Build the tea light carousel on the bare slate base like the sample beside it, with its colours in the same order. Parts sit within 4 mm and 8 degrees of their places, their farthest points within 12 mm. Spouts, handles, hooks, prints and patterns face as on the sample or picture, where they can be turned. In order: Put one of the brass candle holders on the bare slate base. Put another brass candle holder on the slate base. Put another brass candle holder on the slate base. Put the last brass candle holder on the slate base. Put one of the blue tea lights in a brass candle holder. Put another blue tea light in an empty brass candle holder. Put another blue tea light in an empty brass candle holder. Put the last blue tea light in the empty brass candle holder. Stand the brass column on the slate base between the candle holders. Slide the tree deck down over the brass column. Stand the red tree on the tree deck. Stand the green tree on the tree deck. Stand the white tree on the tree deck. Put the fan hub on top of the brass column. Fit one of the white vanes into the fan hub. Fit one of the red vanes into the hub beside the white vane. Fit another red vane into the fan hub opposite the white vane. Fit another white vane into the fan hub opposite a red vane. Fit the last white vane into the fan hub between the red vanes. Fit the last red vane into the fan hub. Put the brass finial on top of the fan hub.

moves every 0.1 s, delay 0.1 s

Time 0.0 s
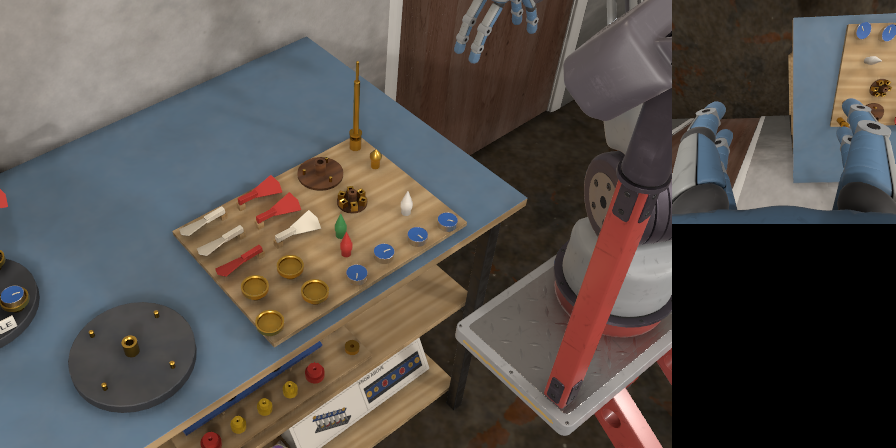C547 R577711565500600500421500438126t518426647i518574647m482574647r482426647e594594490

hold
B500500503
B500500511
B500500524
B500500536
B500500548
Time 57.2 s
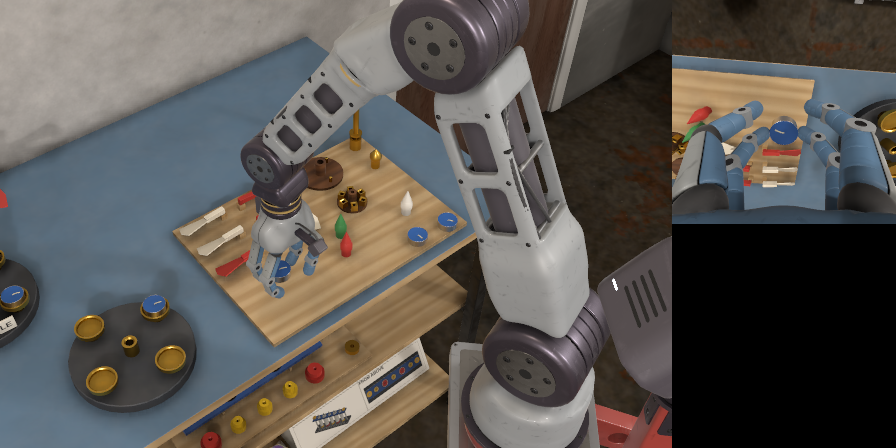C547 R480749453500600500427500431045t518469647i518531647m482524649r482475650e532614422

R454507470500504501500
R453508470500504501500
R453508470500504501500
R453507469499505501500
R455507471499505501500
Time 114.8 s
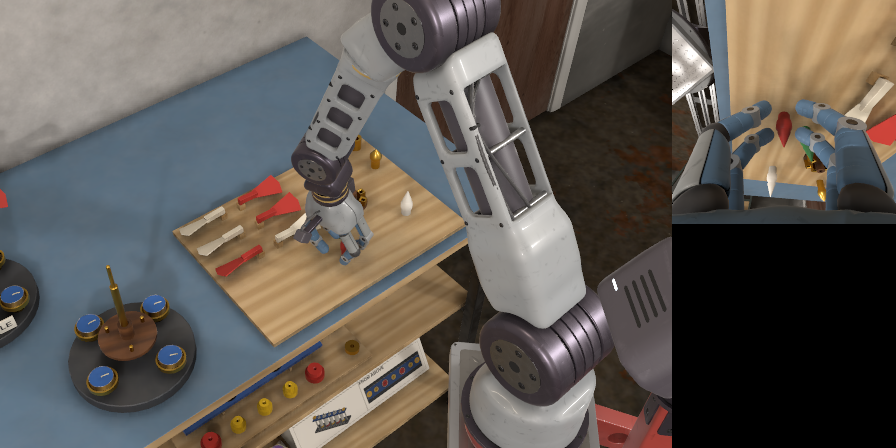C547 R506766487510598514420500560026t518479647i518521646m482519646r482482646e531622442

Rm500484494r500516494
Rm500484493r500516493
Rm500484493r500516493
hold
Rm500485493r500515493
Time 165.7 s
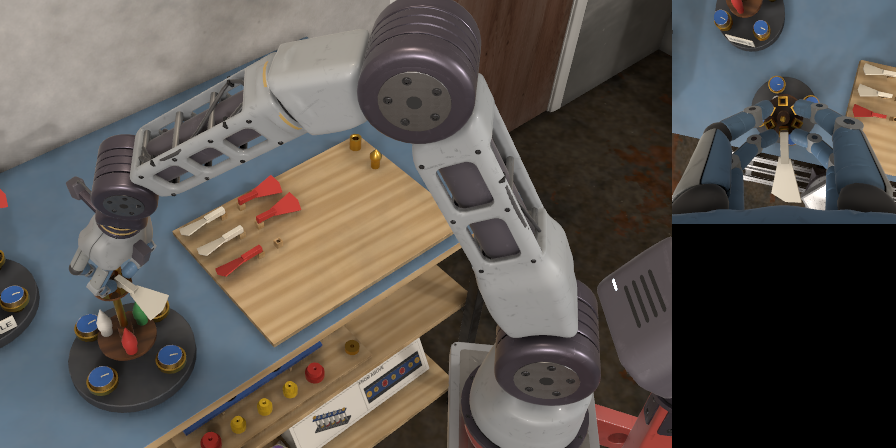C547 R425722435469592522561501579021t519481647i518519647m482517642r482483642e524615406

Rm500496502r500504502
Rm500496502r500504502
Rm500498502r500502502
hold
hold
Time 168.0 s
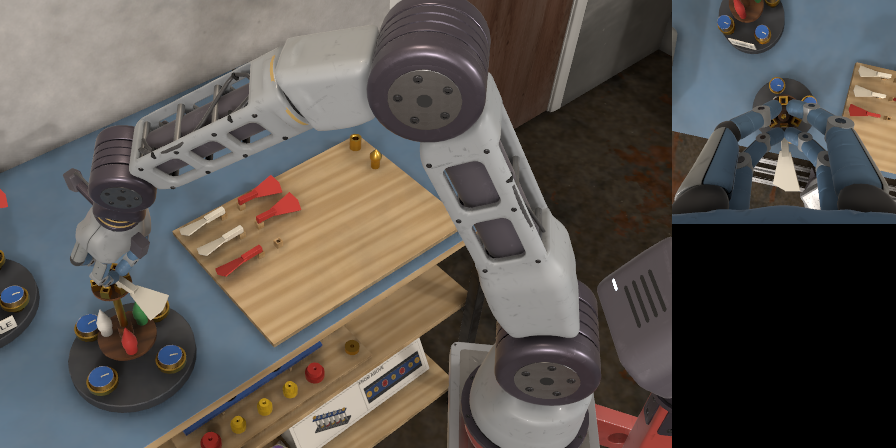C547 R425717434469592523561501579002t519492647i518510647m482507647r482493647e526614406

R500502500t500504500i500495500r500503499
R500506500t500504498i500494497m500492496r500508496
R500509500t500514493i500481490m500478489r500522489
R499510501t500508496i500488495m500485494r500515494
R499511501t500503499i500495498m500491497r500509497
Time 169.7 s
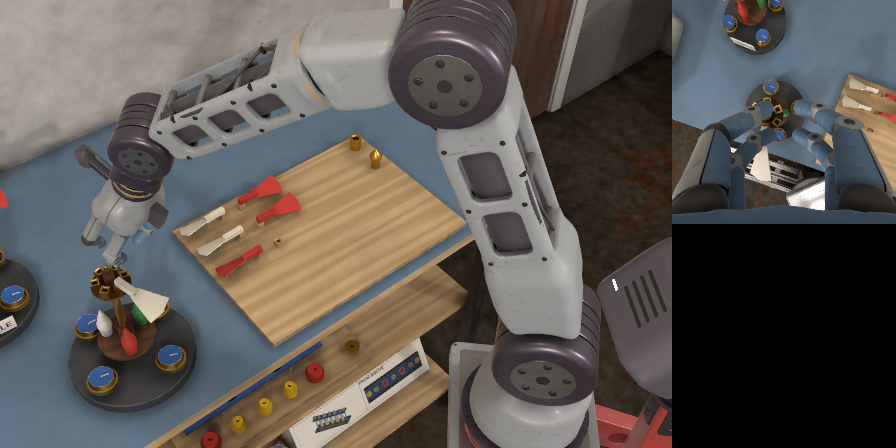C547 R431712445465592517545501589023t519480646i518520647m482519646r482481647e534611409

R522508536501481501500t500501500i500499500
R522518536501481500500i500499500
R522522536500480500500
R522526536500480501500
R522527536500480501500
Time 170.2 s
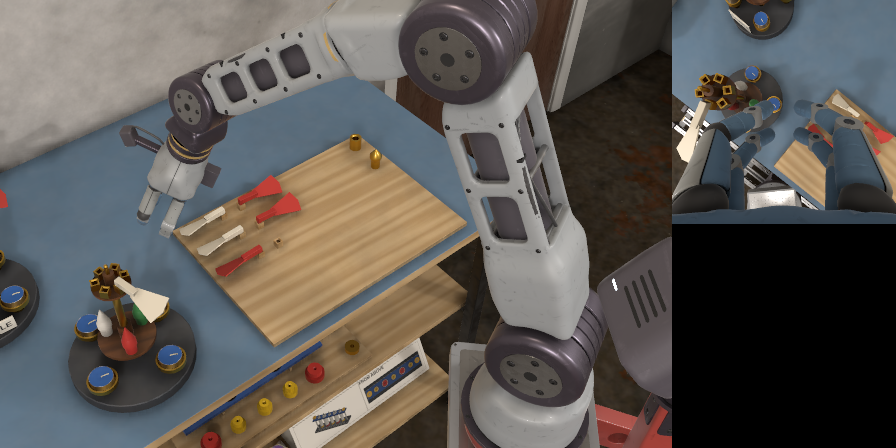C547 R442720463459591505513501599021t519481646i518519647m482519646r482481647e536612419

R522530535501480501500
R521531536500480501500
R521531536500480501500
R521530536500480501500
R522529536501480501500
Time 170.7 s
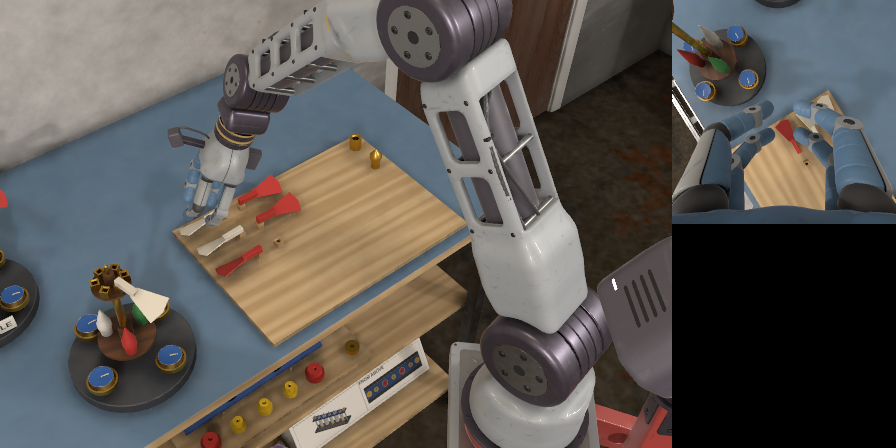C547 R452735481458590490479501598021t519481646i518519647m482519646r482481647e532619436

R522530536500480501500
R521530536500481501500
R521529535500481500500
R520526533500482500500
R517522530500484500500
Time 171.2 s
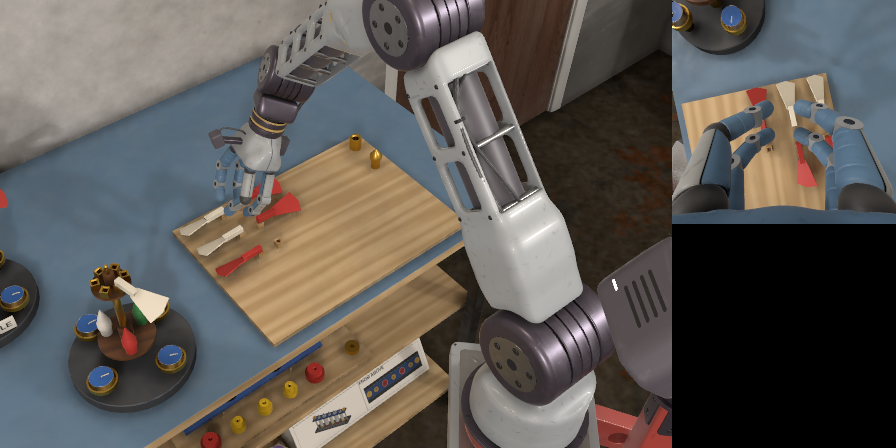C547 R463750498462590477448500585021t519481646i518519647m482519646r482481647e529631455

R513516522500488501500
R508511514500492500500
R504505507500496500500
R501502503
hold
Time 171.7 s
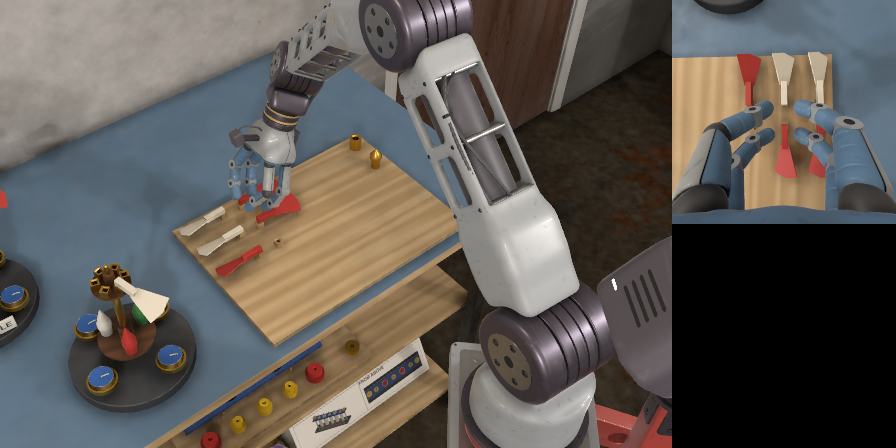C547 R467755505465589472437500578021t519481646i518519647m482519646r482481647e529638463

R500500499
hold
hold
R499507500
R498514500
R498521500
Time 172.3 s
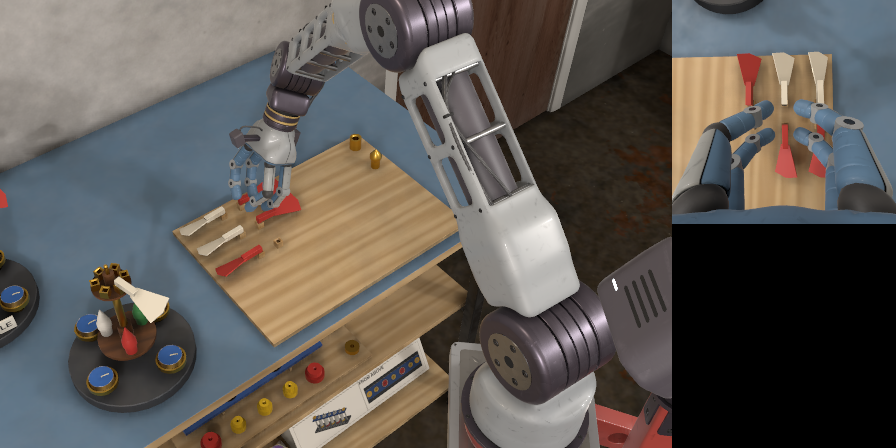C547 R467757505465589472437500578021t519481646i518519647m482519646r482481647e528639464

R499522500
R500521500
R500516500
R500509500
R500503500
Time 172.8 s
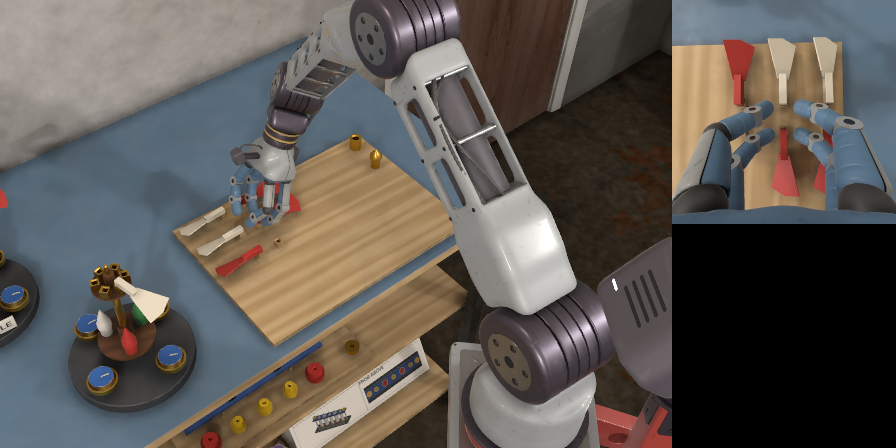C547 R467766505465589472437500578021t519481646i518519647m482519646r482481647e525643467

hold
hold
Rm500486496r500515496
Rm500484494r500516494
Rm500484493r500516493
Rm500485492r500516492
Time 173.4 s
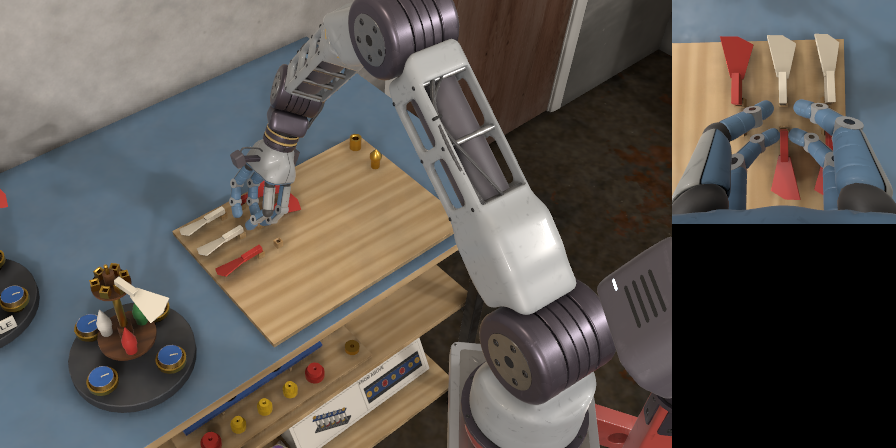C547 R467767505465589472437500578021t519481646i518519647m482511644r482489644e525643467

Rm500485492
hold
hold
hold
hold
R500493500
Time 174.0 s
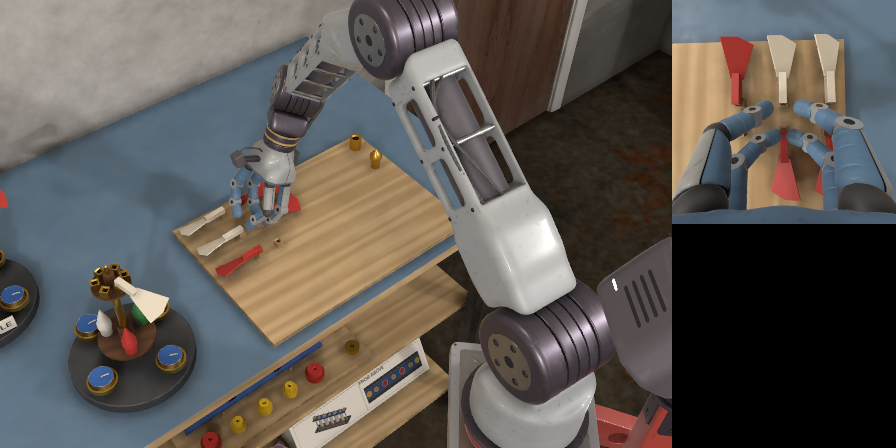C547 R467767505465589472437500578021t519481646i518519647m482510643r482489644e525643467

R500486499500501501500
R497480494
R492477487500502500500
R486471478501502499500
R482466471501503499500
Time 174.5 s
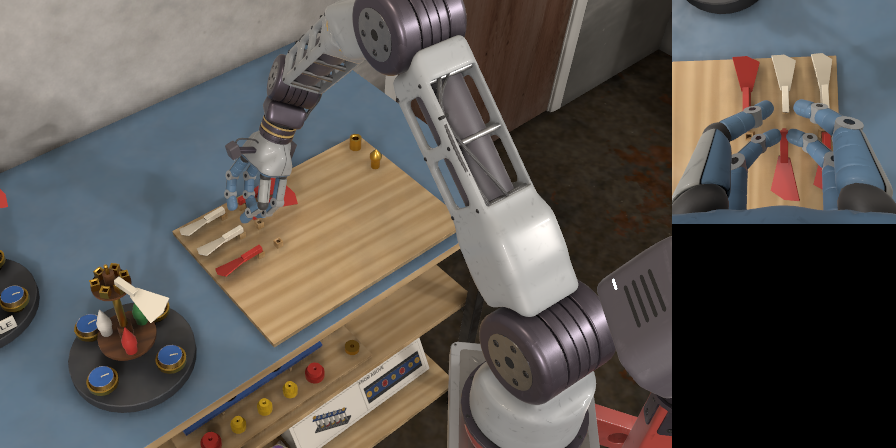C547 R464756500464589473440500580021t519481646i518519647m482510643r482489644e527636460

R478465465500504499500
R477467463500504500500
R476469461500504500500
R476471461500504500500
R476472460500504499500
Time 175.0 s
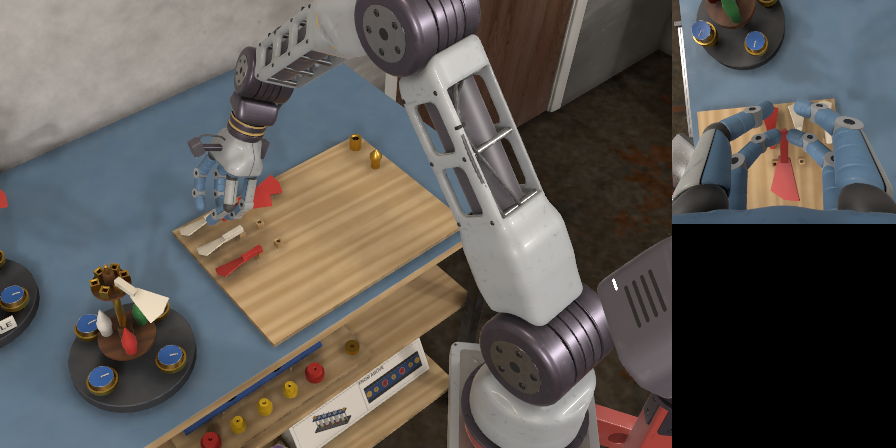C547 R452740481463590476445500584021t519481646i518519647m482510643r482489644e527625443

R475472460500503499500
R475472459500503499500
R475473459500504500500
R475473459501504500500
R474474460501504500500
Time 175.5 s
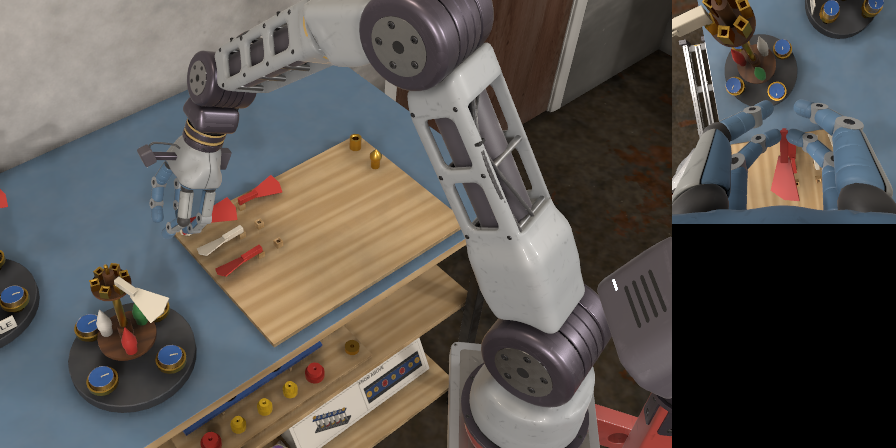C547 R440726461463591480451499587021t519481646i518519647m482510643r482489644e528618428

R474474459500504500500
R475475460500504499500
R476479462500504499500
R478483466500504500500
R484493474500504500500
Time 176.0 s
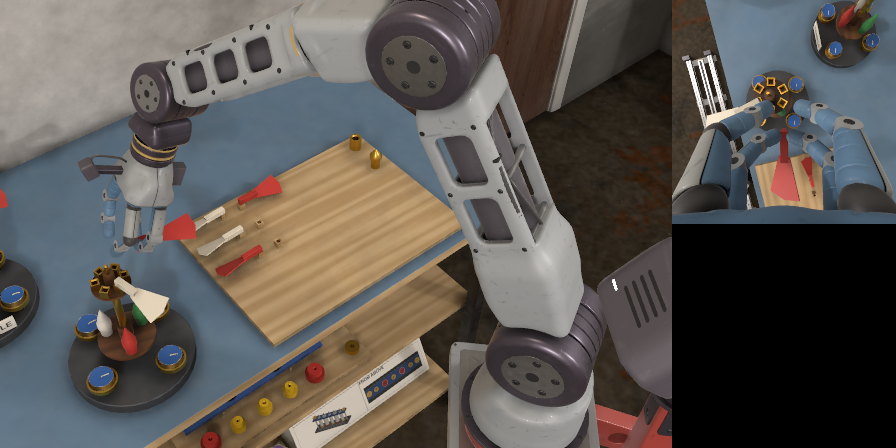C547 R427714441463591483457499590021t519481646i518519647m482510643r482489644e528615417

R490502483500504500500
R495505492
R499502498500501500500
hold
hold
hold
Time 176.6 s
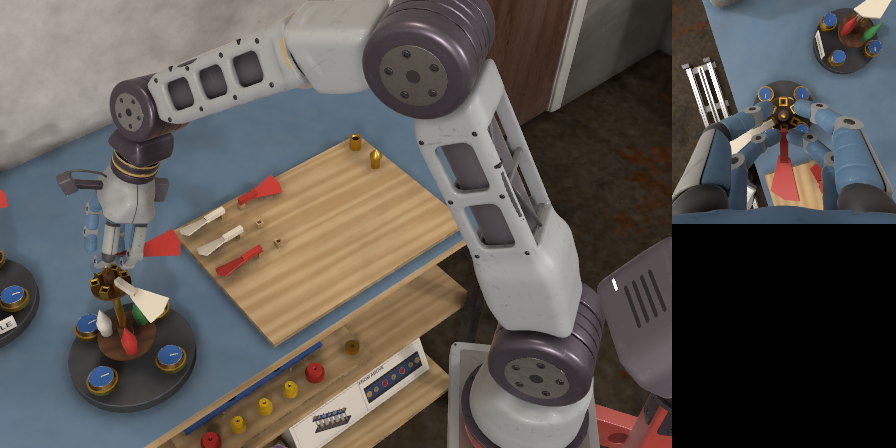C547 R425715437462591485461499592021t519481646i518519647m482510643r482489644e527615415

R500507499501499500500
R500513499502499499500
R500515499502499499500
R500511500
R500509500
R501509500
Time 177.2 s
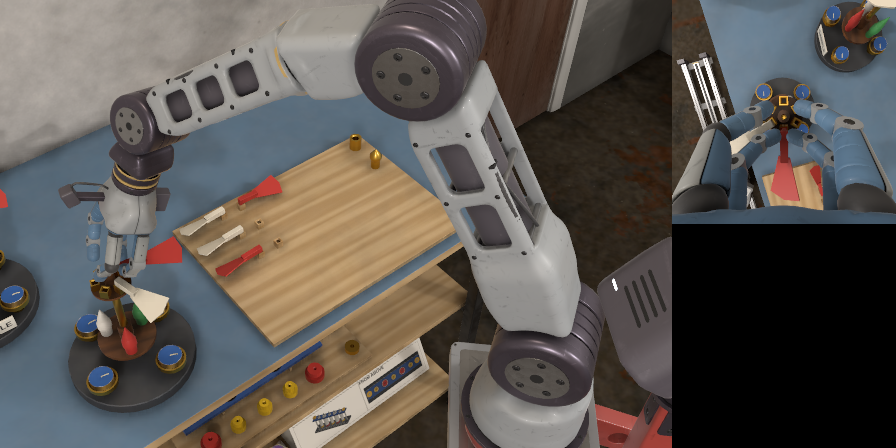C547 R425720436463592486460498591021t519481646i518519647m482510643r482489644e525616416

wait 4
R500501500
hold
hold
Rm500505499r500495500
Rm500507498r500492499
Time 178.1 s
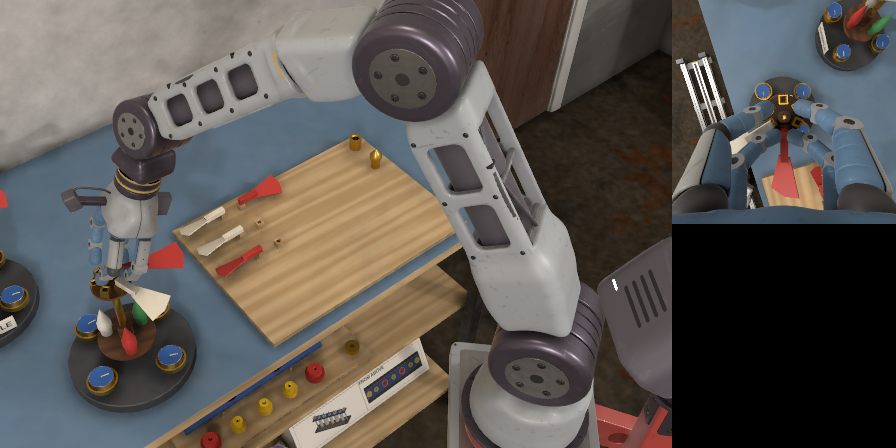C547 R425721436463592486460498592021t519481646i518519647m482510643r482489644e525616416

Rm500507498r500493498
Rm500508500r500494500
R500499500m500502502r500499501
Rm500499502r500502502
hold
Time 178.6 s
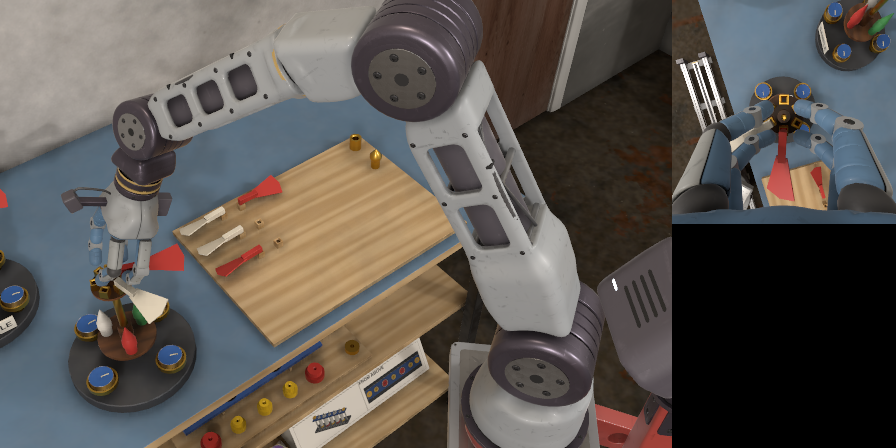C547 R425722436463592486460498591021t519481646i518519647m482519642r482482643e525616416

Rm500497502r500503501
Rm500498503r500502502
Rm500498502
Rm500499502
Rm500499501
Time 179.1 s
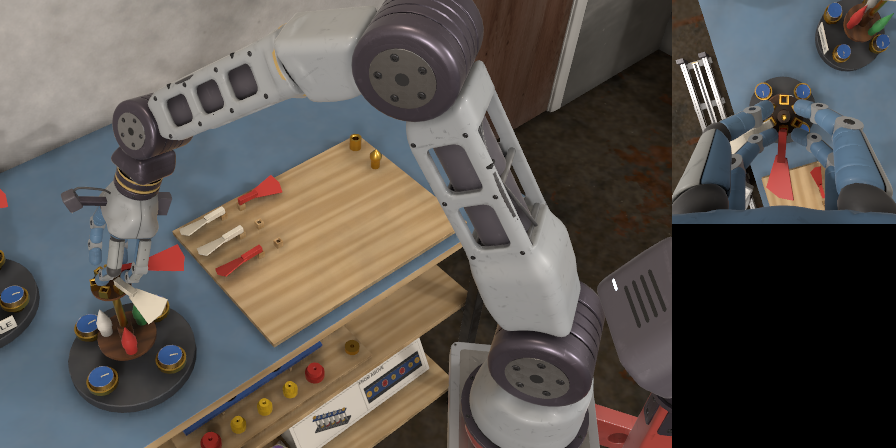C547 R425722436463592486460498591021t519481646i518519647m482515645r482485646e525616416

hold
R500498500
R500493500499500500500
R500489500
R500489500498500499500
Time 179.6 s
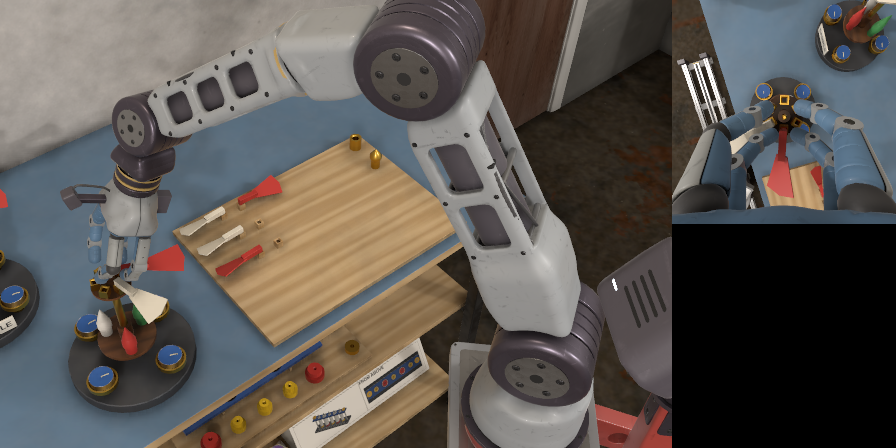C547 R425719436463592485460498591021t519481646i518519647m482515646r482485646e525616416

R499492500
R500496500
hold
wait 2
Rt500503500i500496500m500497500r500502500
Rt500504500i500495500m500496500r500504500
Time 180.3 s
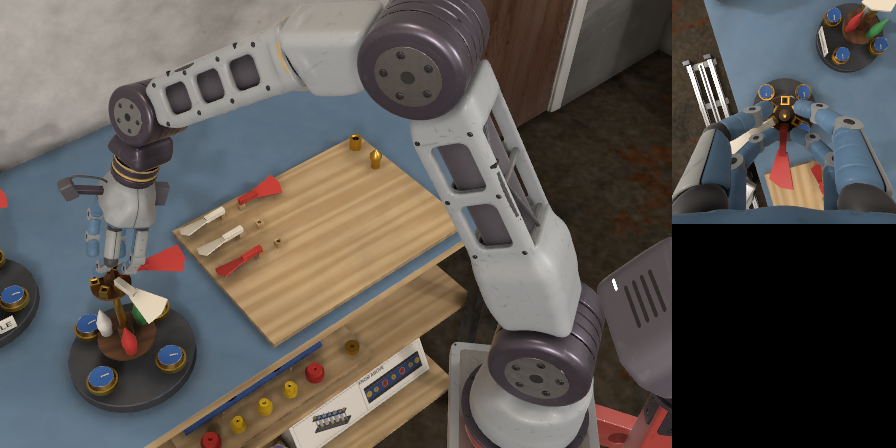C547 R425717436464592484460500591021t519481646i518519647m482515646r482485646e526616416

Ri500495500
Rt500504500i500495500m500496500r500504500
Rt500504500i500495500m500496500r500504500
Rt500504501i500495500m500496501r500504501
Rt500504500i500495500m500496500r500504500
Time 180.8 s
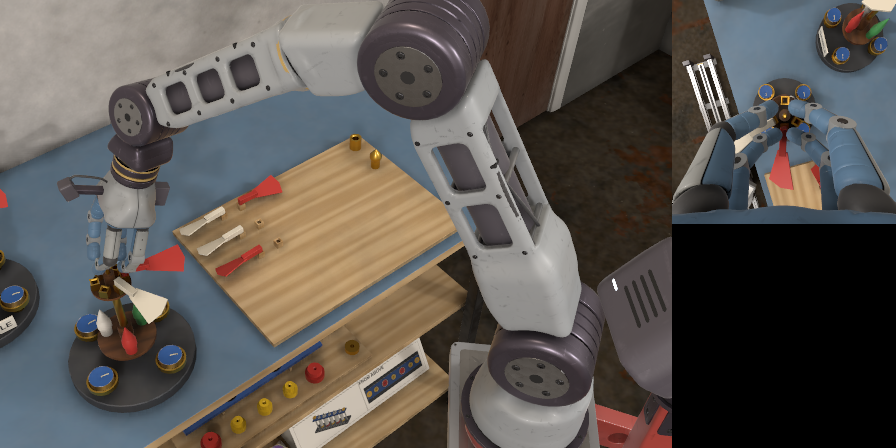C547 R425717436464592484460500591007t519488646i518511647m482509646r482491646e526616416

Rt500505500i500495500m500495500r500505500
Rt500505500i500495500
Rt500505500r500503500
R500501500t500507497i500488495m500487495r500512495
R500504500t500511494i500483491m500482491r500518491
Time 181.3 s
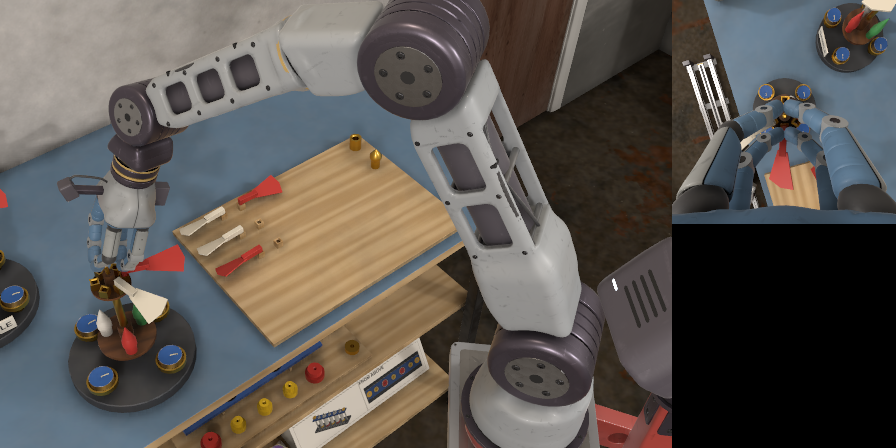C547 R425717436464592484460500591000t519494647i518507648m482506648r482493648e526616416

R500506500t500503498i500493497m500493497r500507497
R500507500t500503499m500492497r500508497
R499509500m500493497r500507498
R499511500m500493497r500505498
R499511499
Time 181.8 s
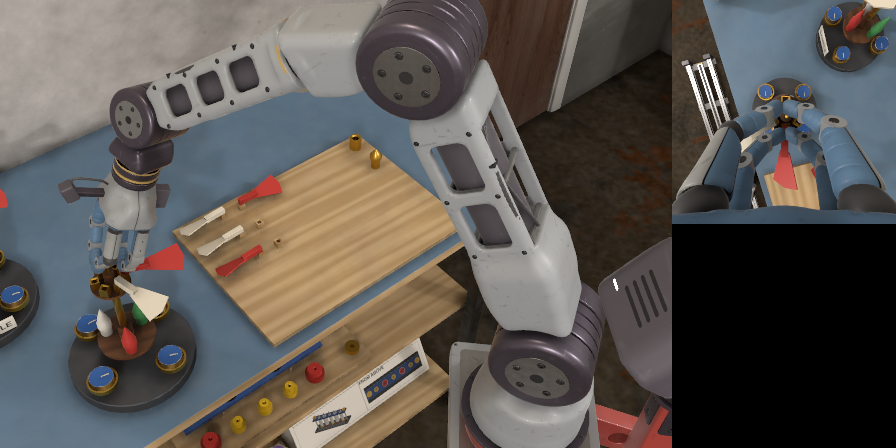C547 R425719437464592484460500592000t519493647i518506647m482507648r482496646e525616416

Rt500503498i500494497m500493496
Rm500492497
Rm500492497
Ri500495498r500503499
R499506499m500492497
R500500499t500499499i500500499m500498498r500498500
R501492501t500492500i500509500m500507500r500489502
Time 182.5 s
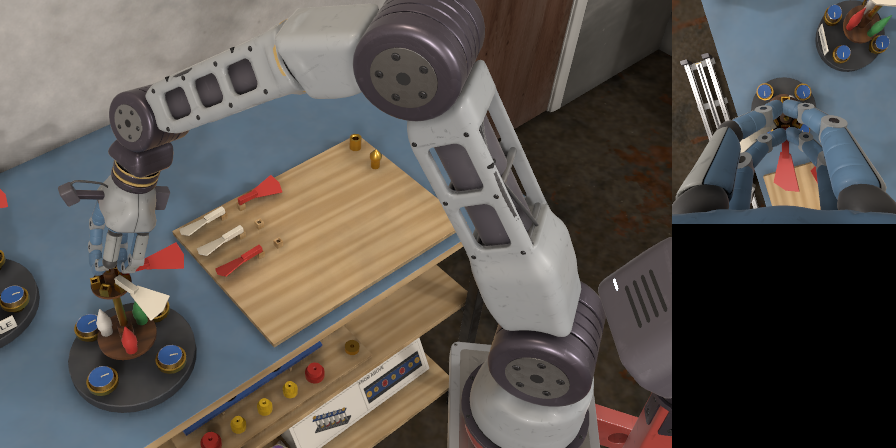C547 R425719437464592485460499592000t519493646i518505647m482508647r482496645e525616416

R505483512499499501500t500487500i500515500m500514500r500483502
R510478525499497501500r500486501
R516484539499496501500t500494500m500508500r500492500
R519495546500496501500i500503500
R520508549500496501500
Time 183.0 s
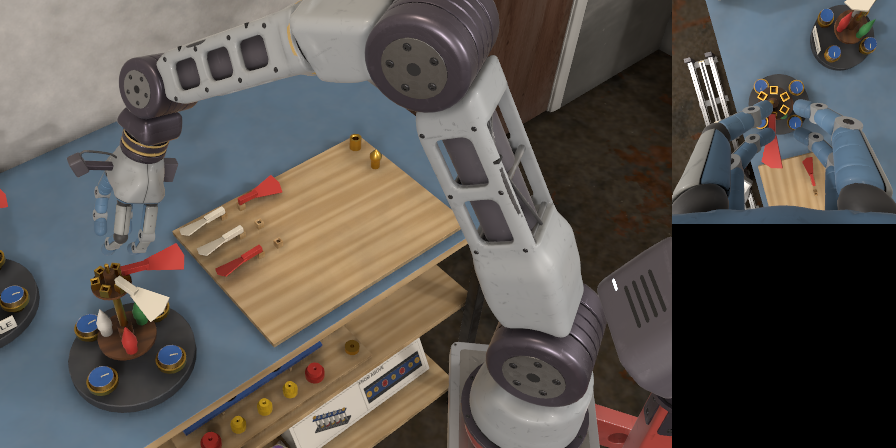C547 R430712448464591482456500590024t519480646i518520647m482520647r482480647e529615421

R519518548500495501500t500501500m500499500r500501500
R519525547499495501500
R519529546499496500500
R518530544500496500500i500499500
R517531543500496501500m500499500r500501500
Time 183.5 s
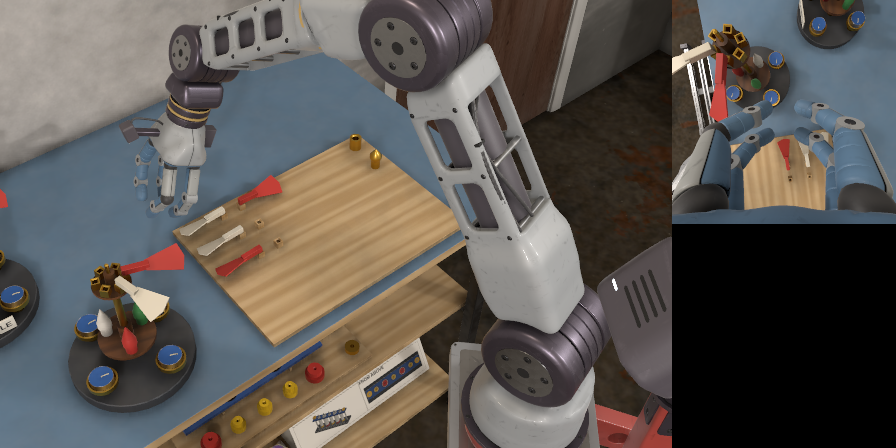C547 R439723472464591478449500586023t519481646i518520647m482520647r482480646e526621435

R517531543500496501500
R518532543500497501500
R517532543500497501500
R518532543500496501500
R517532543500496500500
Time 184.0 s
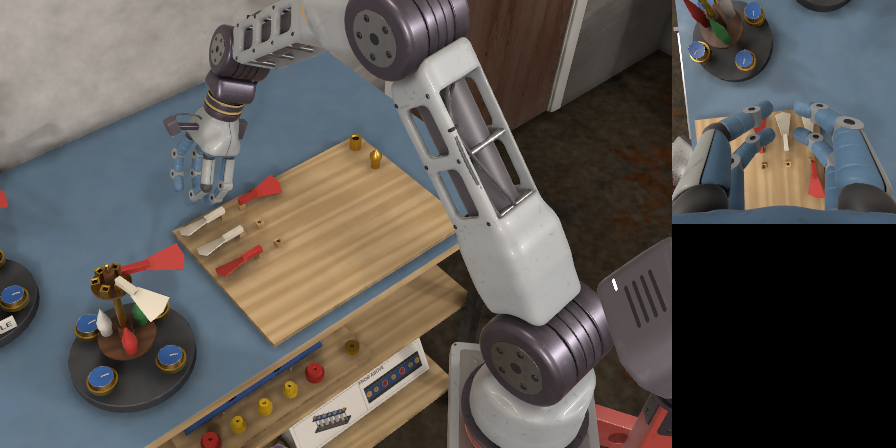C547 R448739494464590476444500583022t519481646i518519647m482519647r482481646e524632452

R518530543500496500500
R516528540500496501500
R515524536500497501500
R511518527500498500500
R507512518500499500500
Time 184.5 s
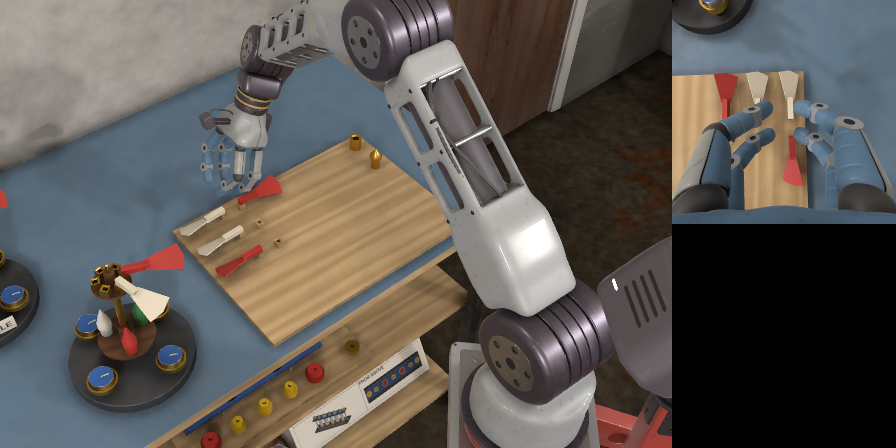C547 R456753514465589473438500579022t519481646i518519647m482519647r482481646e523645467

R503506508
hold
hold
R500500500
hold
R500504500
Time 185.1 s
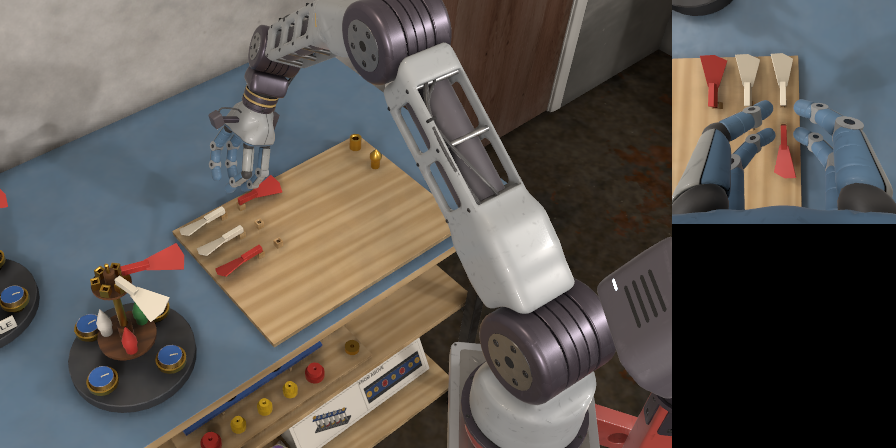C547 R457755517465589472438500578022t519481646i518519647m482519647r482481646e524647469

R500510500
R500517500
R500522500
R500522500
R500519500
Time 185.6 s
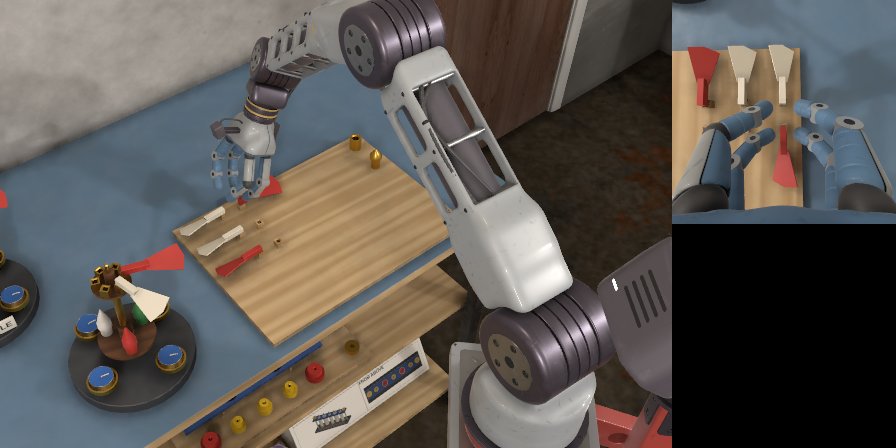C547 R457763517465589472438500578022t519481646i518519647m482519647r482481646e522651471

R500512500
R500506500
hold
hold
Rm500491500r500509500
Rm500484494r500516494
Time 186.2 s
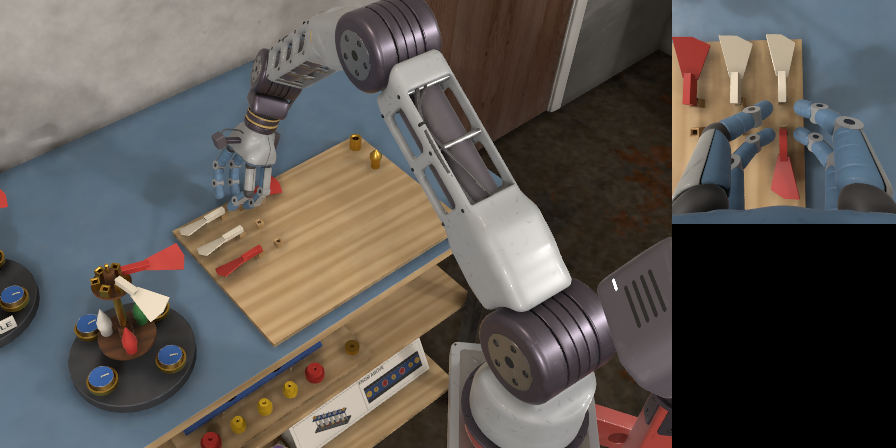C547 R457767517465589472438500578022t519481646i518519647m482518647r482483647e521653472

Rm500484493r500516493
Rm500484493r500516493
Rm500484492r500516492
hold
hold
hold
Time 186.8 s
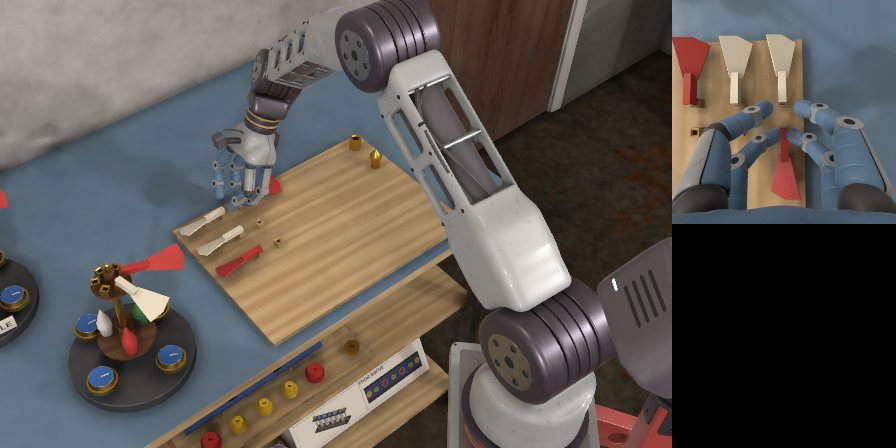C547 R457767517465589472438500578022t519481646i518519647m482510644r482489644e521653472

hold
R500493500
R499486499500499500500
R497479493500495500500
R492476485500490499500
R487470475501483499500
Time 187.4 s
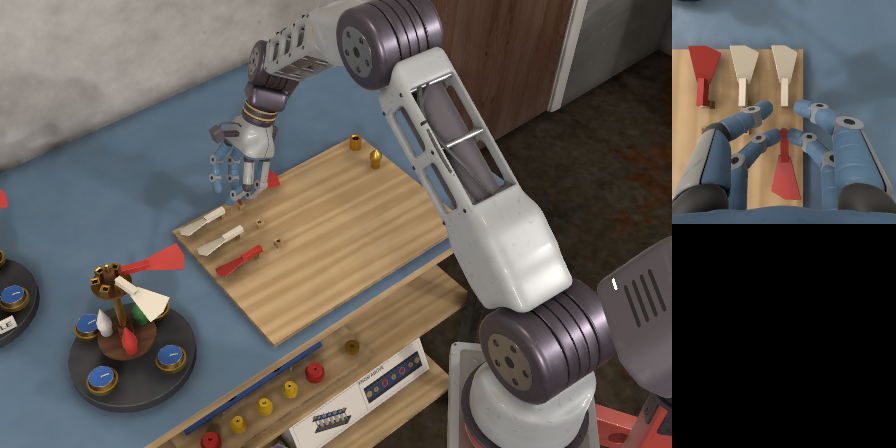C547 R456759514467589470433500574022t519481646i518519647m482510644r482489644e521649469

R483467467501478499500
R481466461501475500500
R480468458500475500500
R479470456500475499500
R478471456501474499500
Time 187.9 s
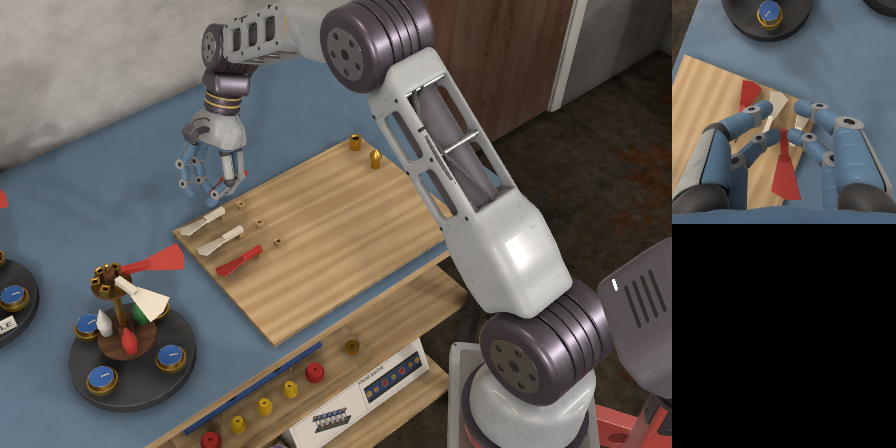C547 R447743494482590461409499541022t519481646i518519647m482510644r482489644e516642457

R478472456501474500500
R479473455500475500500
R478474455500475500500
R478475454501474500500
R478475454501474500500
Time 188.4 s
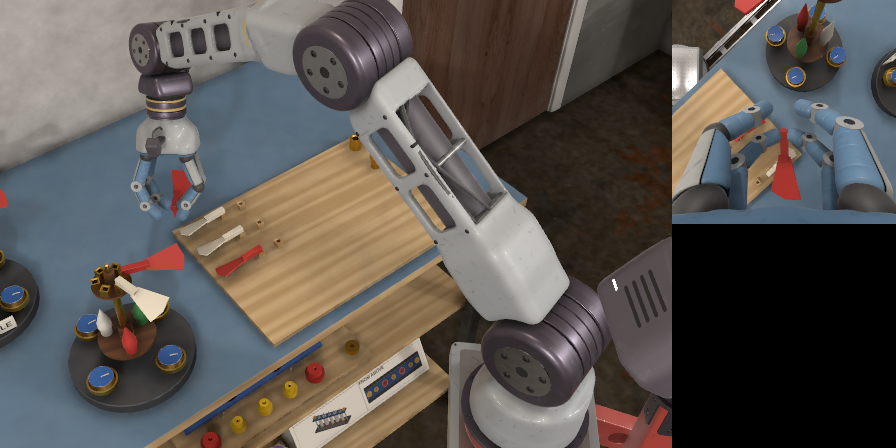C547 R437729471501591459400499496022t519481646i518519647m482510644r482489644e508638444

R478474454501474500500
R477474454500474501500
R478475454500473501500
R479478455501472501500
R480482458501472501500
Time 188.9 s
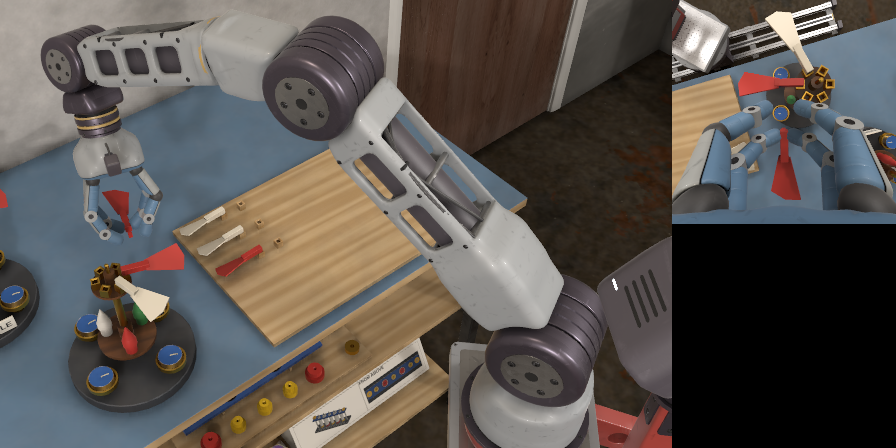C547 R427717448518592466413498451022t519481646i518519647m482510644r482489644e500639431

R484489467500474501500
R489498477500476500500
R494503487500482500500
R497503493500488500500
R499502498500494500500
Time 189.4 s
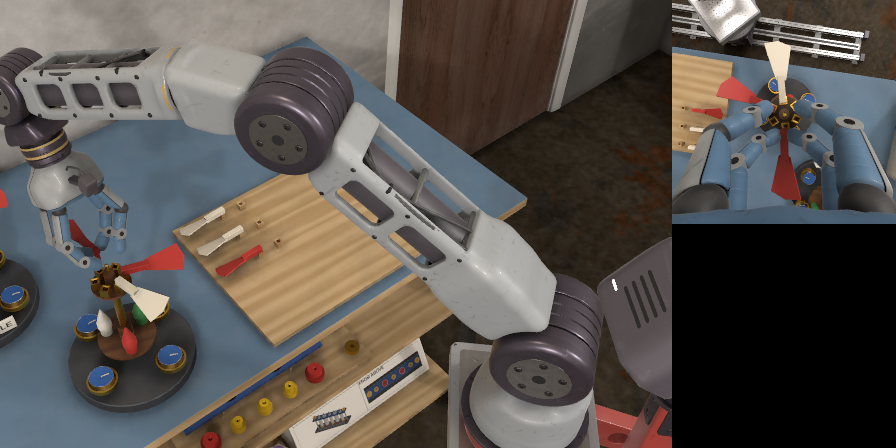C547 R422715437528593475436498423022t519481646i518519647m482510644r482489644e493642424

hold
hold
hold
R501503500499500503500
R502506501498499505500
R502508501498499505500
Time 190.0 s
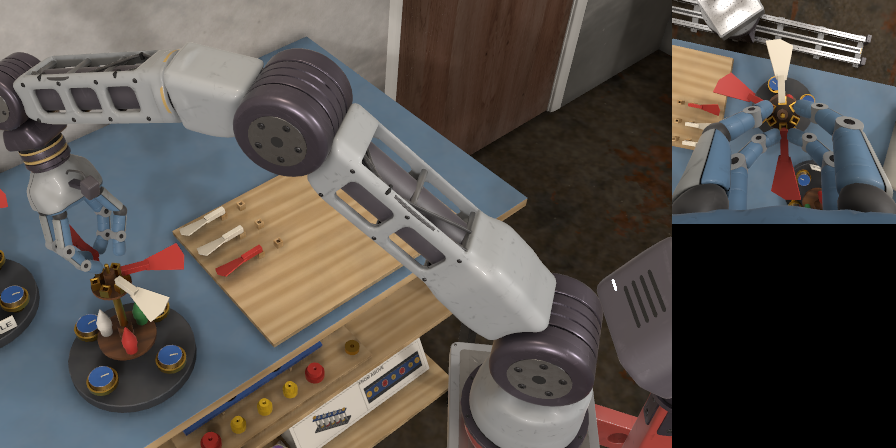C547 R422716437525593475439495421022t519481646i518519647m482510644r482489644e494641424

R501510501498499504500
R501509500
R500509500
R500509499
R500508499
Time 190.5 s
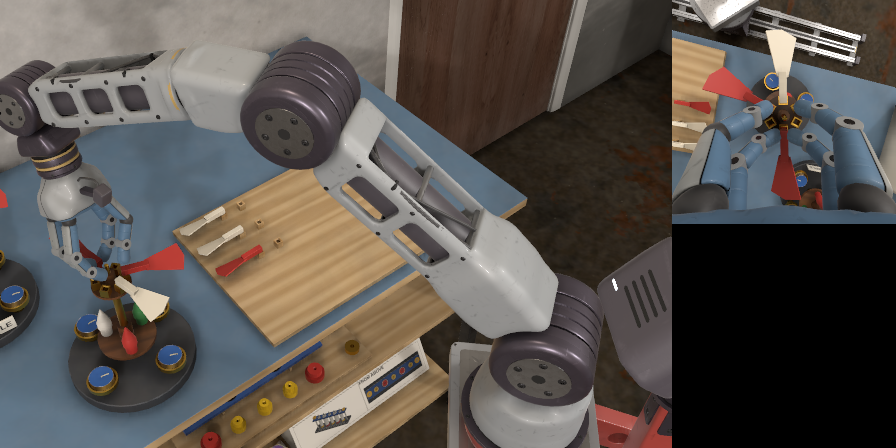C547 R422721437522594473440492421022t519481646i518519647m482510644r482489644e495640424

R501506499
R500504500500500500500
hold
R500502500
hold
